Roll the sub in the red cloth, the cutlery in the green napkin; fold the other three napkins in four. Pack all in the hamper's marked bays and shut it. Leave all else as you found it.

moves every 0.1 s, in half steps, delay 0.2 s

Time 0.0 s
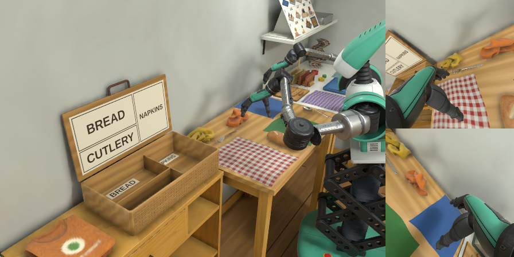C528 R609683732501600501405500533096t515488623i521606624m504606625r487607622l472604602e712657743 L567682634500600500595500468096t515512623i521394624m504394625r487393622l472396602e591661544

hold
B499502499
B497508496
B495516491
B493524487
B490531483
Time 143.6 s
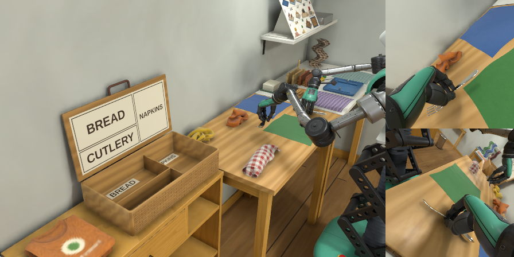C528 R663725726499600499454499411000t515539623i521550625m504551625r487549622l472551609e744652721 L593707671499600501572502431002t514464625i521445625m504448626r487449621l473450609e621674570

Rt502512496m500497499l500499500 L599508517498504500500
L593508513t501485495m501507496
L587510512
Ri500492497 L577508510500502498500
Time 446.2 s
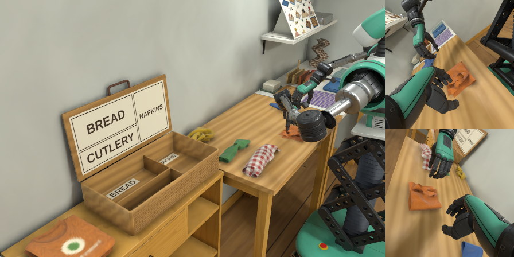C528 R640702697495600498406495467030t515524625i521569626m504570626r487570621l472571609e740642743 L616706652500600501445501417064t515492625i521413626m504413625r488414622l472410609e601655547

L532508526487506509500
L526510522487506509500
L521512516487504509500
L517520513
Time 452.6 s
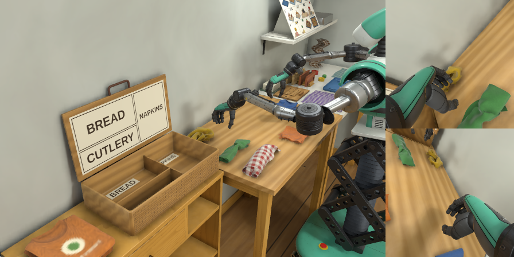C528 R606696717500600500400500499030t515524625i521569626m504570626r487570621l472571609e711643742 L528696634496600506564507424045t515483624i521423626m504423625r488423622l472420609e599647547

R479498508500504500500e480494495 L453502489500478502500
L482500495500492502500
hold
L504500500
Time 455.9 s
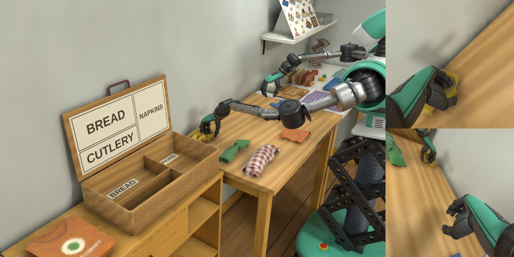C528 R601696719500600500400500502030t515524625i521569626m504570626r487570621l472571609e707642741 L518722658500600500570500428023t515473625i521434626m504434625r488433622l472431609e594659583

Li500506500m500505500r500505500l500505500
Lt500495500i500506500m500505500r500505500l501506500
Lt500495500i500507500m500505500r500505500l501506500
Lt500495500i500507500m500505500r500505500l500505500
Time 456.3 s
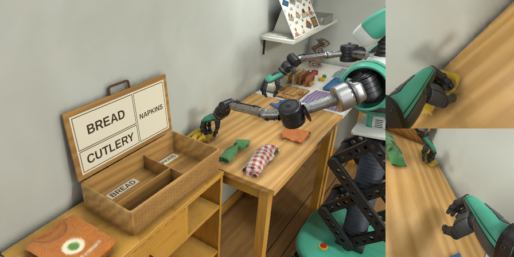C528 R601696719500600500400500502030t515524625i521569626m504570626r487570621l472571609e707642741 L518722658500600500570500428012t515467625i521441626m504440625r488439622l472437609e594659583

Lt500495500i500507499m500505500r500505500l500505500
Lt500495500i500507499m500505500r500505500l500505500
Lt500495500i500506499m500505500r500505500l500505500
Lt500493500m500506500r500505500l500505500
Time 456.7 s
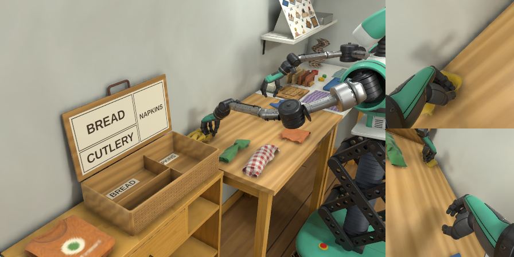C528 R601696719500600500400500502030t515524625i521569626m504570626r487570621l472571609e707642741 L518722658500600500570500428000t515463625i521448626m504446626r488446622l472445609e594659583

Lt500494499m500506499r500505500l500506500
Lt500490497i500505498m500503498r500505500
Lt501480493i499510496m500505497
Lt502472489i498514494m501507496
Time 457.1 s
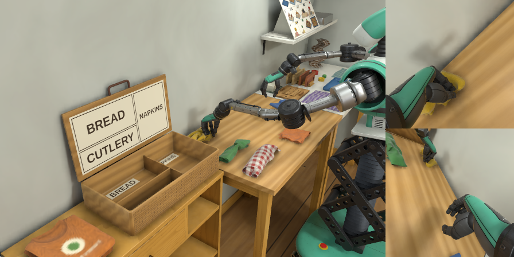C528 R601696719500600500400500502030t515524625i521569626m504570626r487570621l472571609e707642741 L518722658500600500570500428000t515464626i521450625m504449626r488452622l472451609e594659583

Lt503471488i498514494m501508496
hold
hold
hold
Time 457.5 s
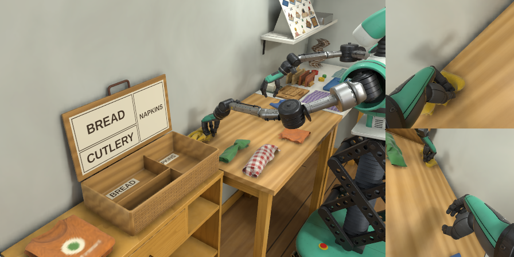C528 R601696719500600500400500502030t515524625i521569626m504570626r487570621l472571609e707642741 L518722658500600500570500428000t514463626i521450625m504449626r488453622l472451609e594659583

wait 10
L506474500
L512450499
L516438499
L516440499e492476475
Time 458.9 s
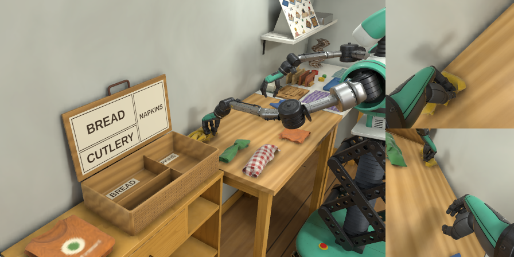C528 R601696719500600500400500502030t515524625i521569626m504570626r487570621l472571609e707642741 L519716658500600500570500428000t515463626i521451625m504449626r488453622l472451609e593658580

L516440499
L514444499
L510466499
L504486500
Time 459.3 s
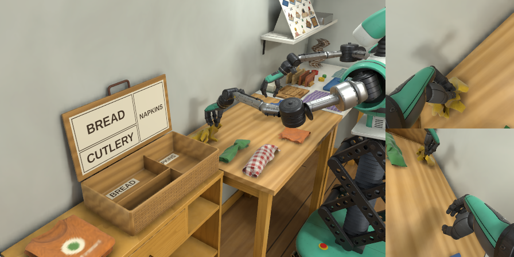C528 R601696719500600500400500502030t515524625i521569626m504570626r487570621l472571609e707642741 L522705658499600500570501428000t515463626i521451625m504449626r488453622l472451609e592653575

hold
hold
hold
hold
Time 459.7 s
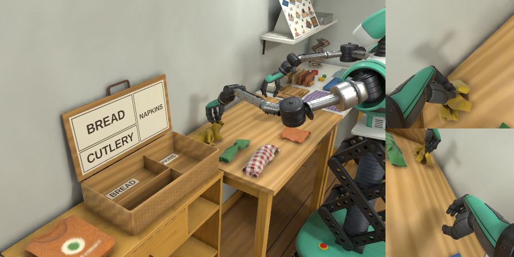C528 R601696719500600500400500502030t515524625i521569626m504570626r487570621l472571609e707642741 L523703658500600500570500428000t515463626i521451625m504449626r488453622l472451609e592653574

hold
hold
hold
hold
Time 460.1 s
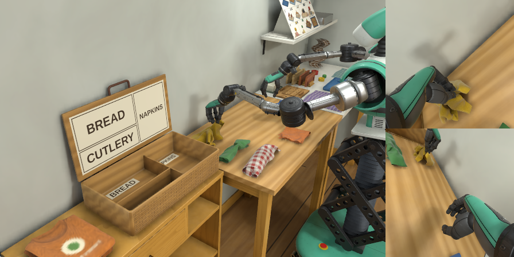C528 R601696719500600500400500502030t515524625i521569626m504570626r487570621l472571609e707642741 L523703658500600500570500428000t515463626i521451625m504449626r488453622l472451609e592653574

hold
R505498508 L502460500502506502500
R509498513 L506420502506512506500
R513496515 L510400503511516507500
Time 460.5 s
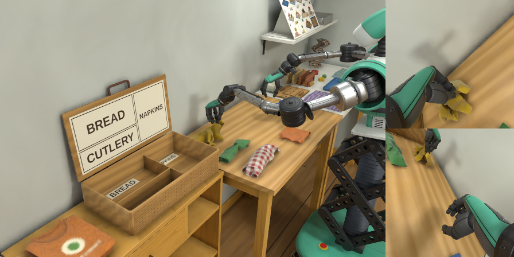C528 R601696720500600500400500502030t515524625i521569626m504570626r487570621l472571609e707642741 L523701658500600501569501427000t515463626i521451625m504449626r488453622l472451609e592652574

R513496515 L514408505509516507500
R511496515 L515412509509514507500
R511498515 L517418513508514505500e497476488
R511498517 L519424515510514505500e497478488
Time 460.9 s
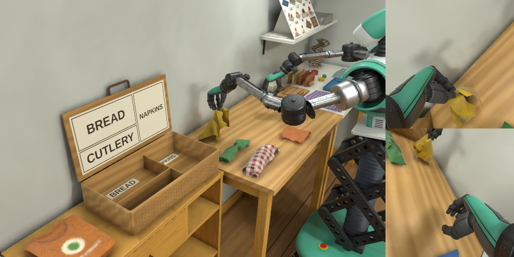C528 R604695723500600500400500502030t515524625i521569626m504570626r487570621l472571609e710642742 L525679660494599509559511420000t515463626i521451625m504449626r488453622l472451609e591648569

R511496515 L521428516510514505500
R511496515 L525438518509514507500
R511496515 L525444518509516507500
R513498517500500502500 L526450520510518505500
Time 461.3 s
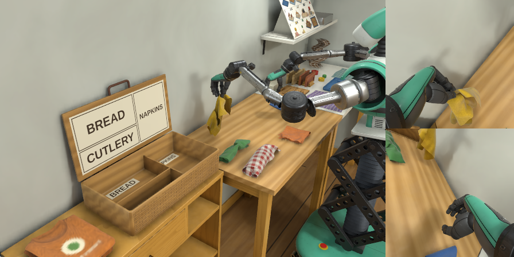C528 R606694726500600500400500502030t515524625i521569626m504570626r487570621l472571609e713642743 L529666664491598515551518416000t515463626i521451625m504449626r488453622l472451609e591644567

R513496515 L530452524512518503500
R513496515500500504500 L534454530512520503500
R513496513500500504500 L539458535512520503500
R515496515500500504500 L543460541514520503500
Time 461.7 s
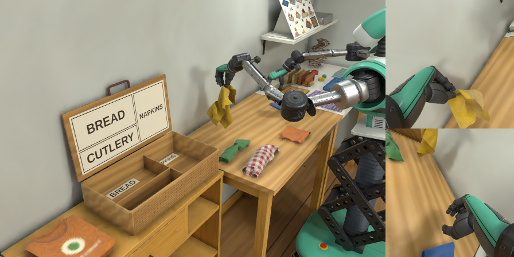C528 R609694730498600500400497502030t515524625i521569626m504570626r487570621l472571609e716641743 L536655670490596525537527411000t515463626i521451625m504449626r488453622l472451609e590643568

R517496515500500504500 L549462544512520503500
R517496515500500504500 L554464548512520503500
R517496513500500504500 L556468554512520503500e497498520
R517494513498500504500 L560474558514520503500
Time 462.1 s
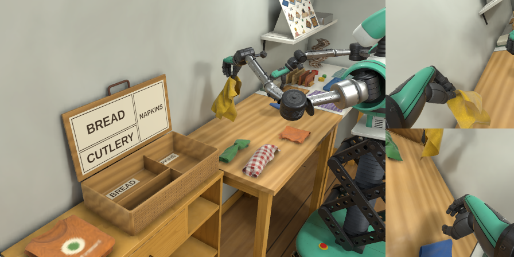C528 R612693733495600501400495502030t515524625i521569626m504570626r487570621l472571609e721641744 L547647680492593535523536410000t515463626i521451625m504450626r488453622l472451609e590644571

R517494513498500504500 L563476562512520503500
R517496513500500504500 L565482563512520503500
R515496511 L563486562512518503500
R511498509500500502500 L541494539508512501500
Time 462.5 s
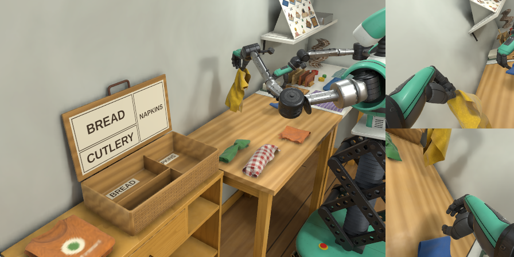C528 R615692735492600500400492502030t515524625i521569626m504570626r487570621l472571609e726641744 L558643692495590543511543411000t515463626i521451625m504450626r488453622l472451609e590645578

L515498515
hold
R500498498
hold
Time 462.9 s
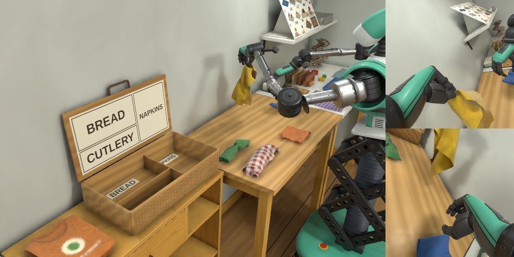C528 R616692736491600500400491502030t515524625i521569626m504570626r487570621l472571609e728641744 L563642697497588547506547412000t515463626i521451625m504450626r488453622l472451609e590646581

hold
hold
hold
hold
